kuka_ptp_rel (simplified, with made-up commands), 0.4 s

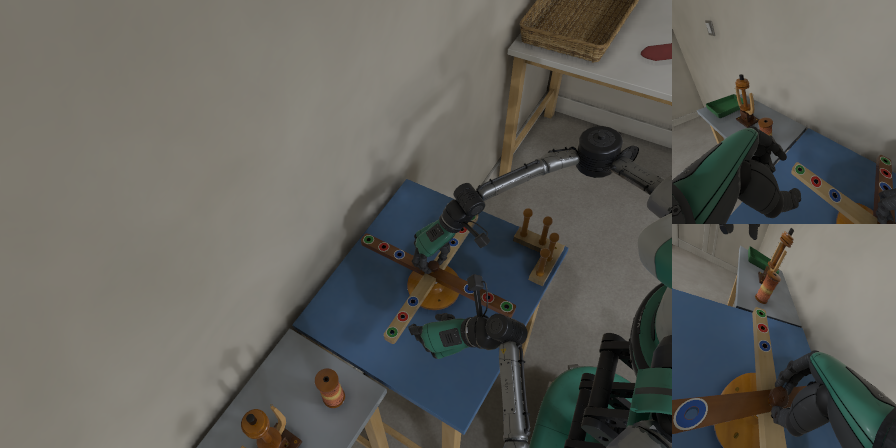R joints 93 38 -89 86 85 -51 3, 600 -67 118, -1 0 -100, 70 72 -1, 21, tips 13 27 124, 24 64 125, 6 63 125, -10 40 61, -21 39 55. L joints 88 60 -75 130 41 -82 128, 534 146 233, 45 -45 -77, -71 -71 0, 28, tips 16 -17 125, 16 -77 126, 7 -43 74, -10 -40 66, -21 -39 59. Torso joints 231. Base. Camera 314 674 1401, 36 -48 -80, -89 -43 -15

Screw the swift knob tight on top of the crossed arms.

R: PTP_REL {A1 1.39, A2 -5.56, A3 -1.97, A4 5.52, A5 -26.19, A6 -19.73, A7 56.27}
R: GRIP(6.5)
R: SET_ring({ring_x 0.1, ring_y 0.3, ring_z -2.4})
R: SET_little({little_x -0.9, little_y 0.6, little_z -2.1})
L: PTP_REL {A1 0.11, A2 0.01, A3 0.10, A4 0.02, A5 0.14, A6 -0.08, A7 -0.06}
L: GRIP(27.9)
SET_torso({t1 -0.8})
